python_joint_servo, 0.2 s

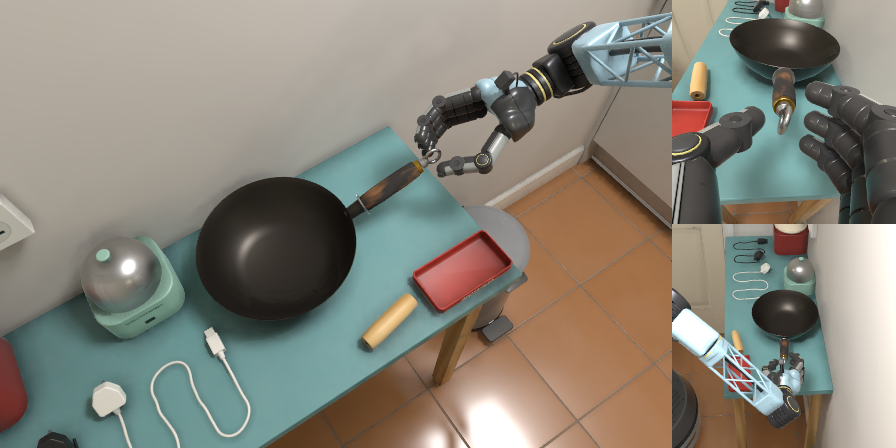R joints 22 66 21 73 37 87 -50, 757 103 133, -38 86 -34, 90 42 5, 38, tips 0 -31 176, 30 28 178, 0 30 177, -30 28 178. Torso joints 499. Base. Camera 189 244 894, 50 5 -86, -3 -100 -7
arm.servo_j([0.376, 1.160, 0.371, 1.268, 0.639, 1.526, -0.866])
arm.gripper.move(0.038)
arm.move_thumb(0.000, -0.031, 0.176)
arm.move_index(0.030, 0.028, 0.178)
arm.move_middle(0.000, 0.030, 0.177)
arm.move_ring(-0.030, 0.028, 0.178)
torso.move(0.499)
base.move(0.000, 0.000, 0.000)

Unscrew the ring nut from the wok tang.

arm.servo_j([0.329, 1.146, 0.291, 1.267, 0.695, 1.554, -0.505])
arm.gripper.move(0.041)
arm.move_thumb(0.000, -0.033, 0.176)
arm.move_index(0.030, 0.030, 0.178)
arm.move_middle(0.000, 0.031, 0.178)
arm.move_ring(-0.030, 0.030, 0.178)
